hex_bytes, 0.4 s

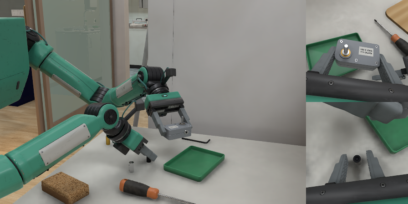R -13 415 870, 59 71 40, 57 -1 -82, 36. L 68 333 869, 36 58 -73, -90 0 -44, 77. Camera 1242, 0 28 96, 100 0 0

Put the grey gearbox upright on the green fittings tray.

80D7FE7F1800800800FF98008007FF80080080063C
